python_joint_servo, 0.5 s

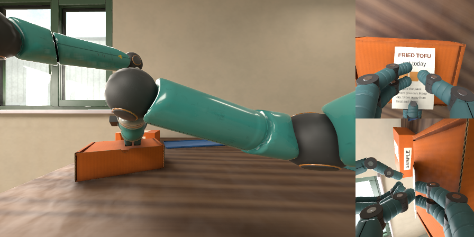R joints 92 21 -63 110 0 -86 -109, 559 144 114, 88 34 -34, -31 -13 -94, 0, tips 0 -7 145, 12 7 147, -12 6 146. L joints 119 53 -71 70 -86 99 -24, 625 172 130, 2 2 -100, 38 -93 -1, 7, tips 0 13 146, 12 -12 146, -12 -12 146. Torso joints 364. Base. Head 0 0. Camera 182 0 159, 100 0 0, 0 -100 0
right.servo_j([1.600, 0.364, -1.091, 1.918, -0.004, -1.510, -1.901])
right.gripper.move(0.000)
right.move_thumb(0.000, -0.007, 0.145)
right.move_index(0.012, 0.007, 0.147)
right.move_middle(-0.012, 0.006, 0.146)
left.servo_j([2.072, 0.926, -1.234, 1.219, -1.499, 1.725, -0.420])
left.gripper.move(0.007)
left.move_thumb(0.000, 0.013, 0.146)
left.move_index(0.012, -0.012, 0.146)
left.move_middle(-0.012, -0.012, 0.146)
torso.move(0.364)
base.move(0.000, 0.000, 0.000)
head.move(0.002, -0.001)

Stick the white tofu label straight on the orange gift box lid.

right.move_thumb(0.000, 0.002, 0.140)
right.move_index(0.012, 0.000, 0.144)
right.move_middle(-0.012, -0.002, 0.142)
left.servo_j([2.016, 0.917, -1.247, 1.224, -1.527, 1.666, -0.425])
